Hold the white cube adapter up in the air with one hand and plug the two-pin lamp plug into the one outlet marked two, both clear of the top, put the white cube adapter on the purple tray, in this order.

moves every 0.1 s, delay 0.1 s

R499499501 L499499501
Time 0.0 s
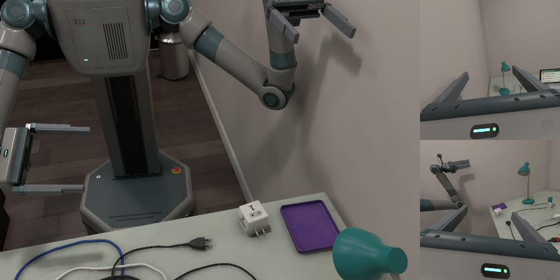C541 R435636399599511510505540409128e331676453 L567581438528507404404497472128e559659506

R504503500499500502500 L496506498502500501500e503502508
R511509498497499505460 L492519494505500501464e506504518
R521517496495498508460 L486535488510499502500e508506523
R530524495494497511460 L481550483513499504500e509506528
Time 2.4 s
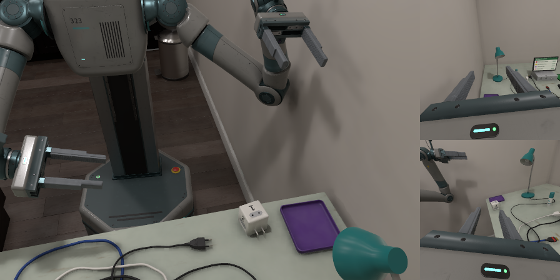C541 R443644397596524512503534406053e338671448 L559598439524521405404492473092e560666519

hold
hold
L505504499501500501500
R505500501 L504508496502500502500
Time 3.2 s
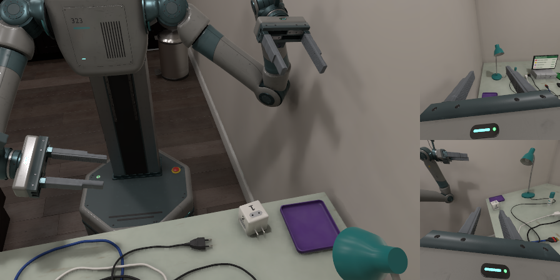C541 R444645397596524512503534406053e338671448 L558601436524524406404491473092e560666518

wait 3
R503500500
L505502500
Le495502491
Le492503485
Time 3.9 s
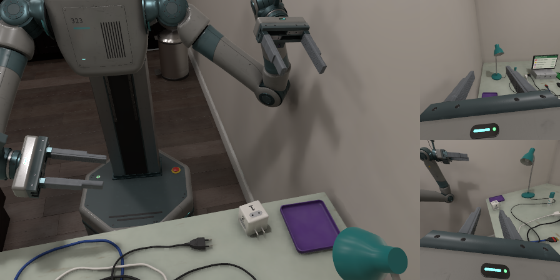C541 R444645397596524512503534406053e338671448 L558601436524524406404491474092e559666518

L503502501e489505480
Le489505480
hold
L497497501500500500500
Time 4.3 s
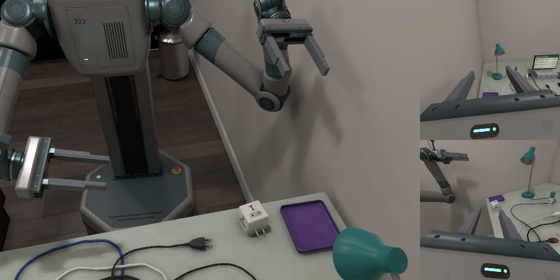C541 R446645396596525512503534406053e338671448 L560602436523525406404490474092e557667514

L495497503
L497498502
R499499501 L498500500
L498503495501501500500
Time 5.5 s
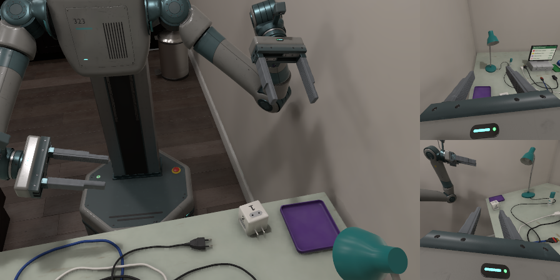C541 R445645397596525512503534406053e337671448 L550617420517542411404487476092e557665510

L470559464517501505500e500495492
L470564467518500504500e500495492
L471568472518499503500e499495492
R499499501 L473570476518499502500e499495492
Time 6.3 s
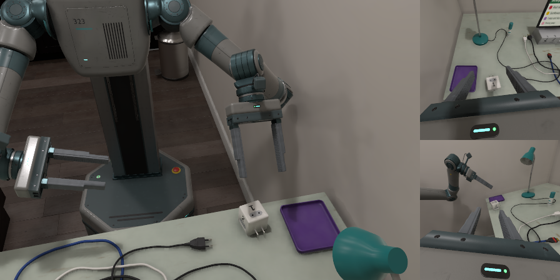C541 R445645397596525512503534406053e337672448 L535659403515573434405492469092e557661506

L491555499513496498500e499496495
L493547502511497498500e499497496
L495539503509497498500e500498497
L497529504507498499500e500499497
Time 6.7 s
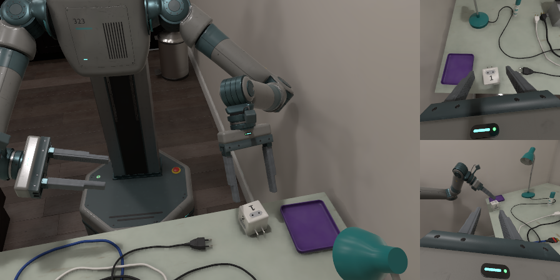C541 R445645397596525512503534406053e337671448 L533675402519581445407498464092e557660505

L498519503e499499497
hold
L498504502501500499500
L499500501
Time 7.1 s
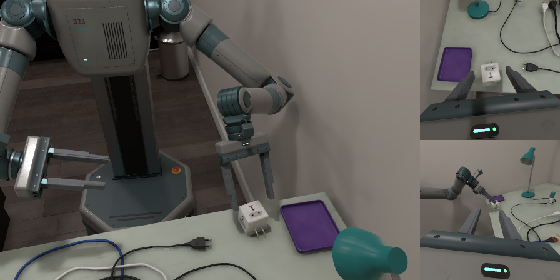C541 R445645397596525512503534406053e337672448 L532680403520583448407500463092e558660505

L499499501
L499498501500500500500
L499499501
R500500501
R508506499498499503500
R519515497496498508500
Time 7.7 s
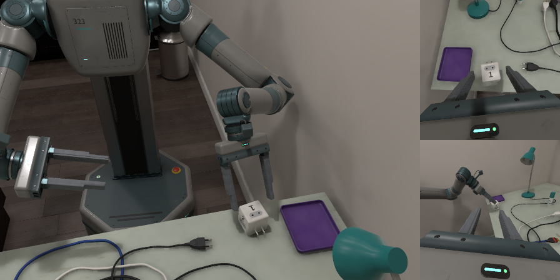C541 R445645397596525512503534406053e338671448 L532680403521583448407500463092e557660504

R532524494493497513500
R542532491491496517500
R549538490490495519500
R552540488489495521500
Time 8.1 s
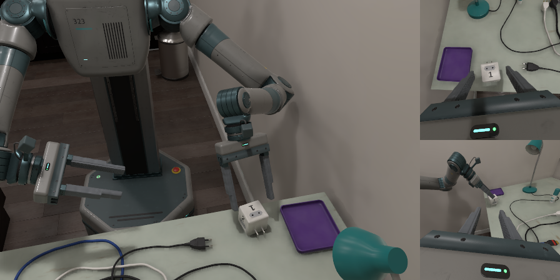C541 R455653395592538513502527404053e343667444 L532680403521583448407500463092e557660504

R552542488488495522500
R552542487488496522500
R552542487488496522500
R551543487488496522500
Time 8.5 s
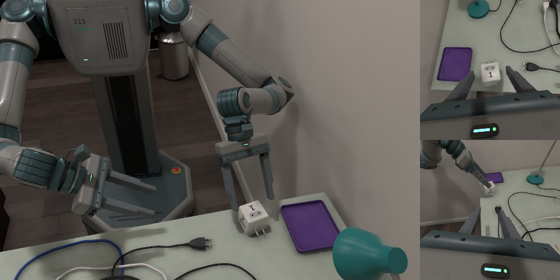C541 R474668390578561512504515401053e363655437 L532680403521583448407500463092e557660504

R549544487488496521500
R545545488489496519500
R536542490490497516500
R528536492492497513500
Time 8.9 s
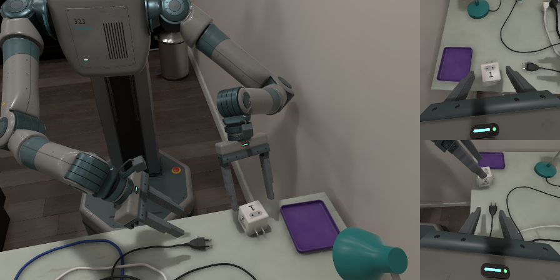C541 R489682386563577508507505400053e383645437 L532680403521583448407500463092e557660504

R517524495
R508513498
R502505500
hold
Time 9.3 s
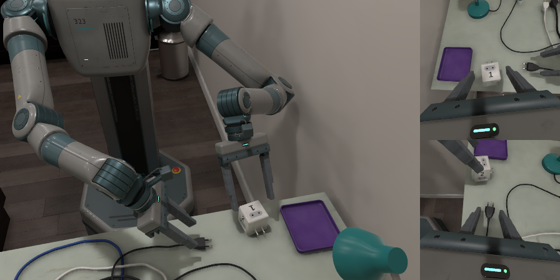C541 R494689385557582505508501400053e391642438 L532680403521583448407500463092e557660504

hold
hold
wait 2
R498498502
R498497502
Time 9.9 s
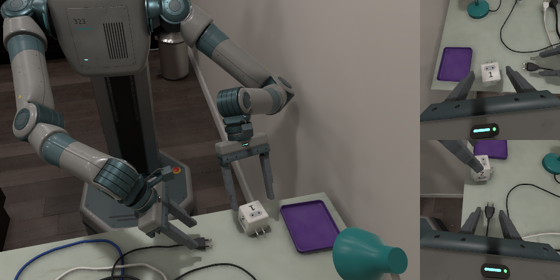C541 R494689385557582505508500400053e391642438 L532680403520583448407500463092e557660504

R497497502
R498497502
hold
hold
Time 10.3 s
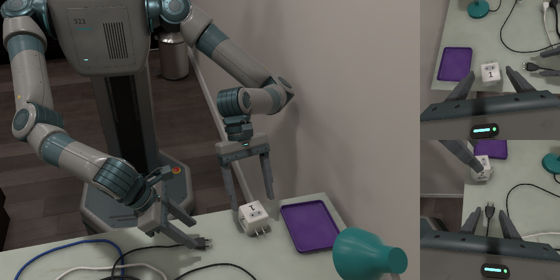C541 R494689385557582505508500400053e391642438 L532680403520583448407500463092e557660504

R503506502 L500506499501500500500
R505513502499499501500 L501512497502499501500
R505513502 L500513497
R503508501 L500508498
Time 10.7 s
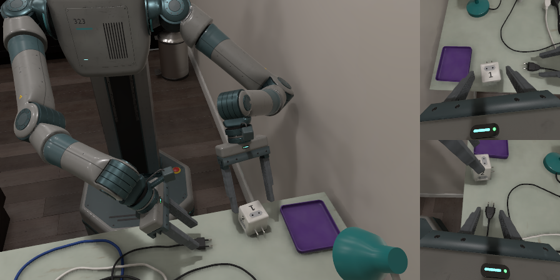C541 R495692386557582505509500400053e393642439 L533683402520584450407500463092e557661504

L499502499501500500500
L499499500
hold
hold
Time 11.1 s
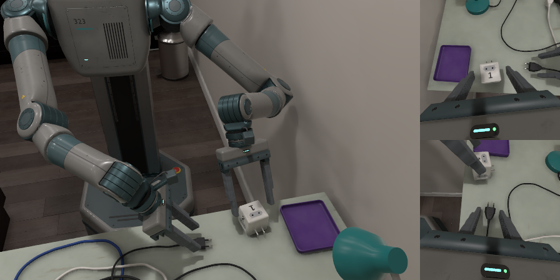C541 R495693385556582505509500400053e394642439 L533684402520584450407500463092e556661504

R499499501
hold
L499498502
L498497502
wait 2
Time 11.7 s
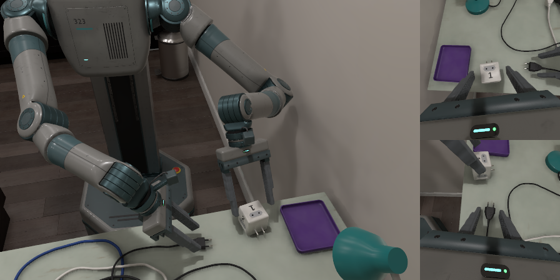C541 R496693385556582505509500400053e394642439 L533684402520584450407500463092e556661504

hold
hold
R501506502 L500505499501500500500
R504513502 L501512497503500501500
R505516502 L501515496
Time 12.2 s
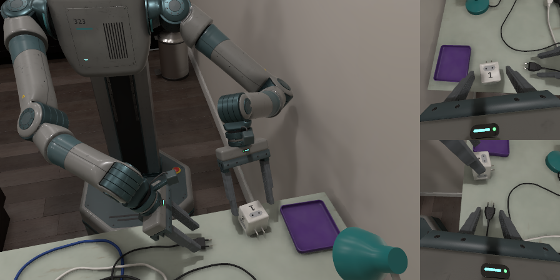C541 R496693385556582505509500400053e395642440 L533684402520585451407500463092e556661503

R505515501 L501514497503499501500
R502509501 L500509498502499501500
hold
R499501502
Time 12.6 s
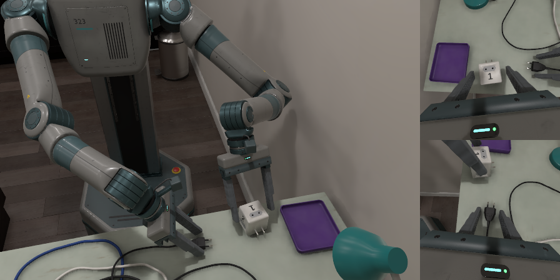C541 R498698385556582505509500400053e397643441 L533689401519586454407500462092e555662503

hold
R499499502500500500460 L499499501500500500460
R499499502500500500460 L499498501500500500460
R499499501500500500466 L499498501500500500460
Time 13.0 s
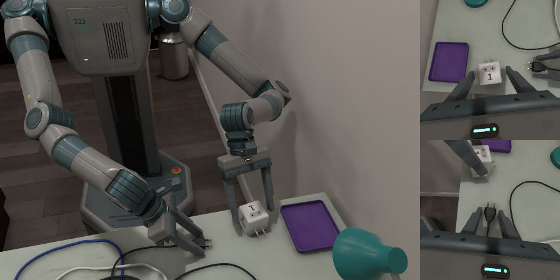C541 R498698386556582505509500400034e397643441 L533689400519587454408500462074e555662502

L499498501500500500460
L499498501500500500490
L499498501500500500490
L499498501500500500490
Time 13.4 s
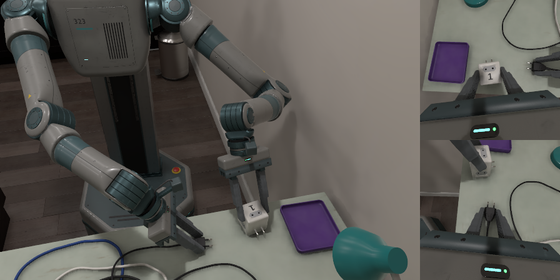C541 R498698385556582505509500400034e398643441 L533689401519587454408500462060e555662502

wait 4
R497489501 L496489500
R494479501499500500500 L493478498499501499500
R490467500498499500500e489494494 L485466495498502499500
R484459500497498499500e483494491 L478458492496503498500e498483479
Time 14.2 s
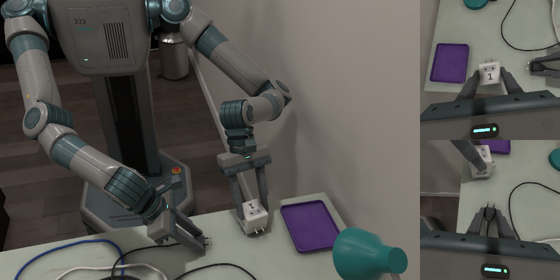C541 R497695385556583505509500400034e397642441 L532686400519587454407500462060e555661501

R477454498494496499500 L467457487493505498500e497480477
R470453496491494498500 L459459483491507497500
R465457496489492499500 L454465480489509497500
R464461496488491498500 L453469479488510497500
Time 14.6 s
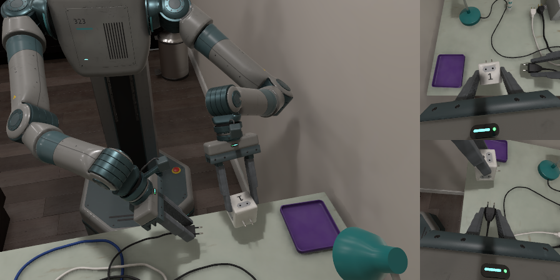C541 R489680384557582500514491401034e384641436 L521672395518582445405500468060e553655493

R468468496489492499500 L457476482489509497500
R473475497491493499500 L465480486491507498500
R482483499 L476487491494505499500
hold
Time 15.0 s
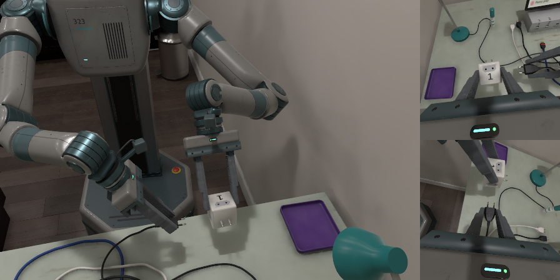C541 R480672382558581496521480404034e374640433 L509666389515575436403500477060e549656487

hold
hold
hold
hold
hold
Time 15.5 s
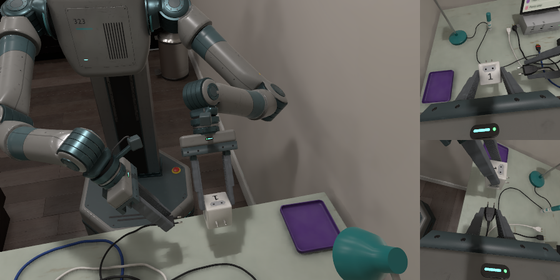C541 R479671382558581496522480405034e373640433 L508665389514575435402499478060e548656487

hold
L498499501
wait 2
R507499502
R516499504
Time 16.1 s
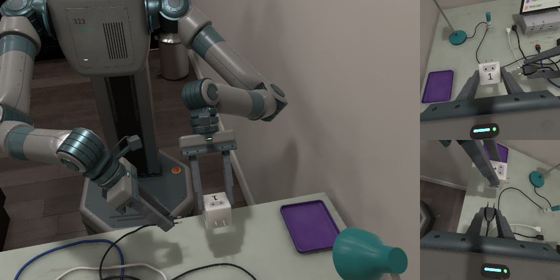C541 R480671382558581496522480405034e374640433 L508665389514575435403499478060e548656487

R524499506
R527499507
R524499506
R520498505
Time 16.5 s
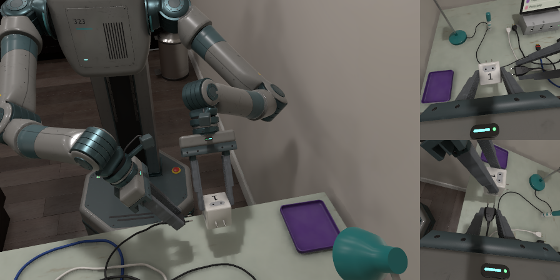C541 R487671384558581497522480405034e379639433 L508665389514575435403499478060e548656487

R513498503500500499500
hold
hold
L499498501
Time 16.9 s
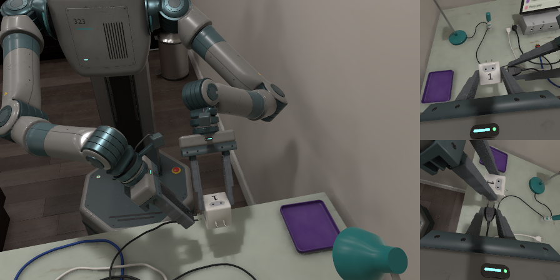C541 R491671384559581497522480405034e384637434 L508665389514575435402499478060e548656487

R499499502
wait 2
R500499502499500502500
R502499503499501504500
R504499503
R505499503
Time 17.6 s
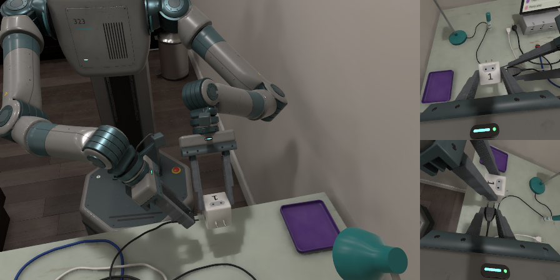C541 R492671385557582496522480405034e385636434 L508665389514575435403500478060e548656487

R506499503500500501500
R505498502
R504498502
L497498501499500500500
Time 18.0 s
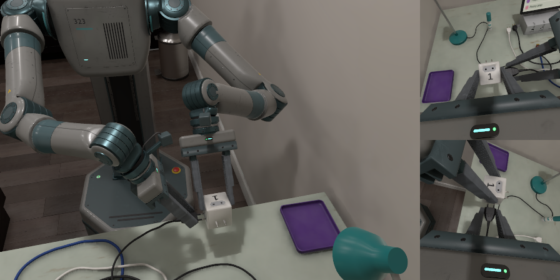C541 R493672385555583496522480405034e387635435 L508665389515575435403500477060e548656487

hold
hold
hold
R497498502
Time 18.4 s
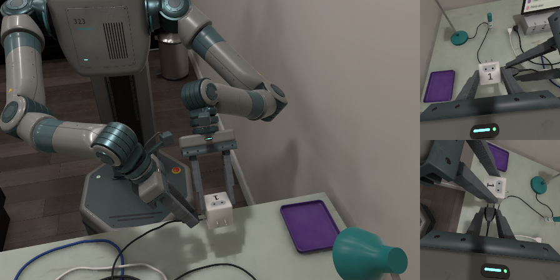C541 R494671385555583496523480405034e388635435 L509665389516574435403501477060e548656487

R493498501
R491498501500500498500
R491498500501499496500
hold
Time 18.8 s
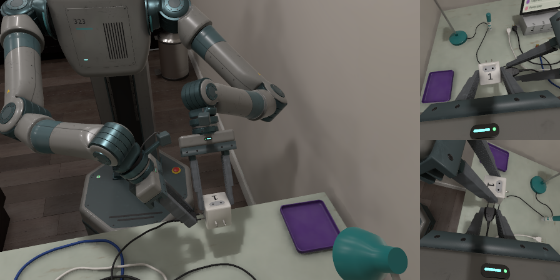C541 R492671385557582496522480405034e385636434 L508665389515574435403500477060e548656487

hold
R498499501
hold
hold
hold
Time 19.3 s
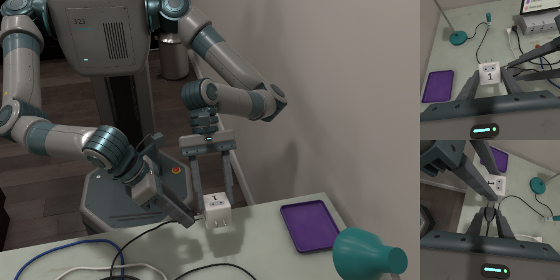C541 R491671385558581497523480405034e384637434 L508665389515574435403500477060e548656487

R500499501
R502498502
R504498502
R505498502
R506499502
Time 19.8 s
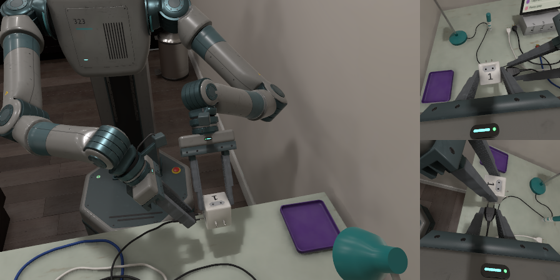C541 R492671385558581497523480405034e385636434 L508665389515574435403500477060e548656487

R506499503
hold
L498498501
L499498501500500500500
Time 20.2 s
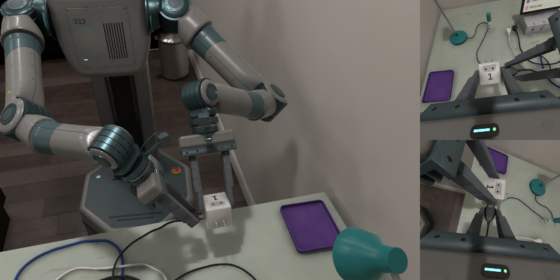C541 R494671385558581497523480405034e386636435 L508665389515574435403500477060e548656487

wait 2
R503499502500499499500
R506499503
R509499503500499498500
R510499504500499498500
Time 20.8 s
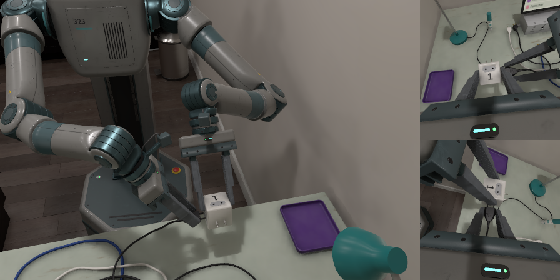C541 R495671385559581497523480405034e387636435 L509666389516575435403501477060e548656487

R512500504501499497500
R512500504501499496500e513505506
R512500504501499496500
R513500505501499496500
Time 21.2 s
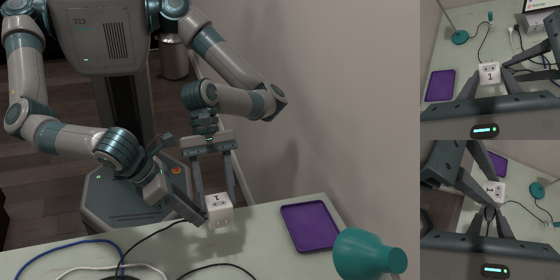C541 R498672386561579498523480405034e389637436 L509666389517575436403502476060e548656487

R514500505501499496500
R514500506501499496500
hold
hold
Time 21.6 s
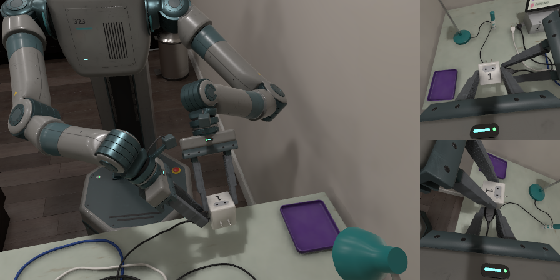C541 R500672386562578499524480405034e391637437 L510666389519575436403503475060e548655486

R502498504500500500500
R495497503499501502500
R490496502499502504500
R489496501499502505500
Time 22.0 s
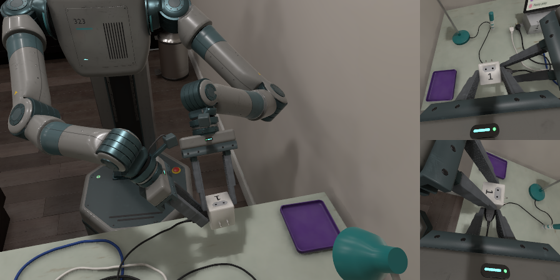C541 R499672386560580497523480405034e390637436 L509665389517574435403502476060e548656487

R491497501
hold
hold
hold
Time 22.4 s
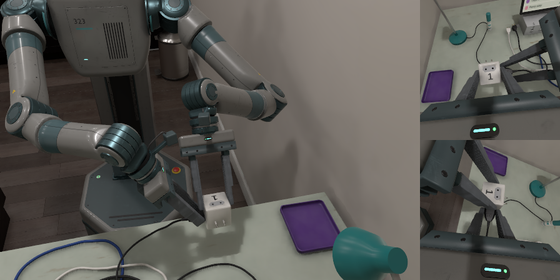C541 R497671386558581496522480405034e390636436 L508665389514575435403499477060e548656487

R497498501 L500498501
hold
hold
R498499501
R499499501500500500518
R499500501
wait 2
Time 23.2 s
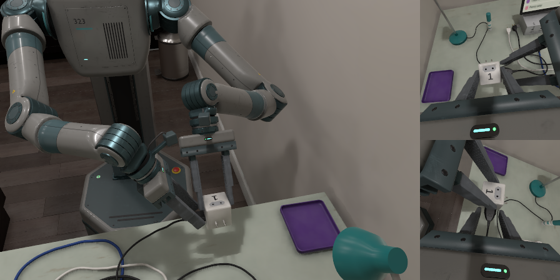C541 R497671386558582496522480405052e390636436 L508665389515574435403500477060e548656487

R498497502
R489491501
R477484500
R463477498
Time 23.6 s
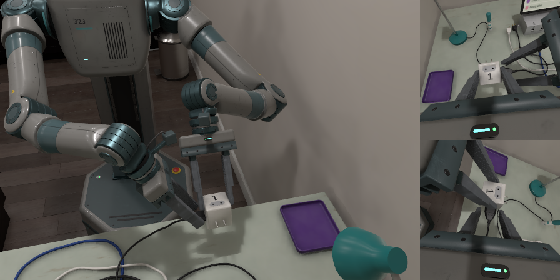C541 R495670386558582496522480405052e387636435 L508665389515574435403500477060e548656487

R453473497500500499500
R448472496
R447473496
R452477496
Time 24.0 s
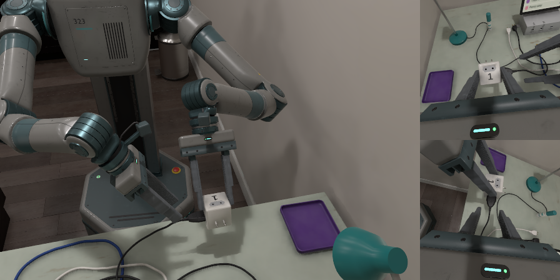C541 R480662384558581496522479405052e374636431 L508665389515574435403500477060e548656487

R460481497
R473488498
Re494500499
hold
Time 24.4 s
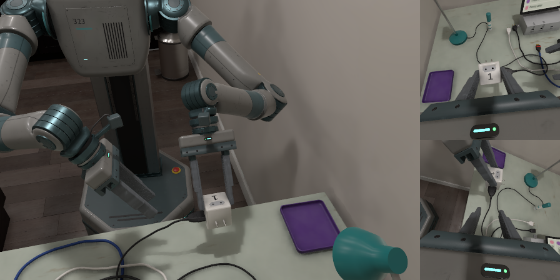C541 R470657383559581496522479405052e366635430 L508665389515574435403500477060e548656487

hold
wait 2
L500498501
L507499500
L519500498501499500500e501503504
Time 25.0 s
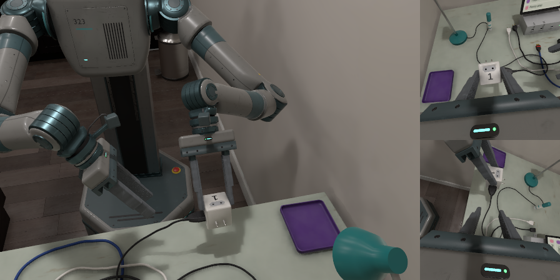C541 R470657383558581496522480405052e366635430 L508665389515574435403500477060e548656487

L536502496503498500500e502507508
L553505496505497500500e502510511
L569509498506496500500e504512515
L582513502507495500500e505513518
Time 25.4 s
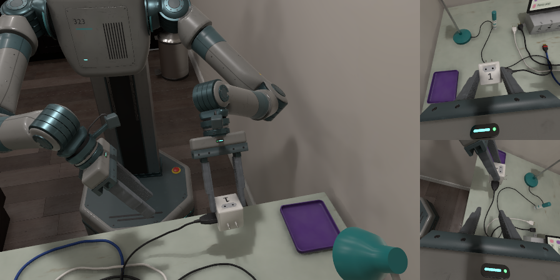C541 R470657383558581496522480405052e366635430 L520667387516577438403500476060e550658491

L590517508508495501500e506514521
L594520515508496501500e507513522
L591523521507497502500e507513523
L584523524506497503500e506512521
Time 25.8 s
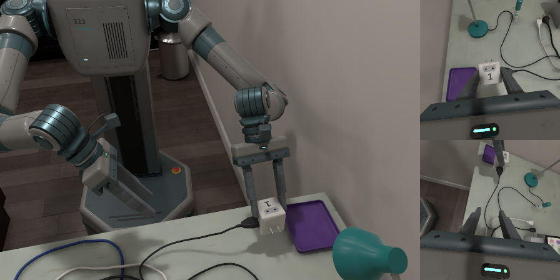C541 R470657383558581496522480405052e366635430 L548672390517582446404501472060e552662498

L571522525505497503500e505510518
L556518523504498502500e503507513
L538513518503499501500e502505509
L521506511
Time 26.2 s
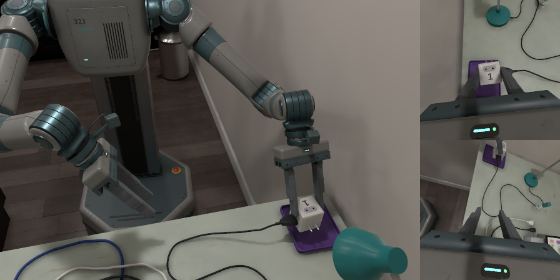C541 R470657383558581496522480405052e366635430 L570679397515586451405499470060e554665504

L509502506
hold
hold
hold
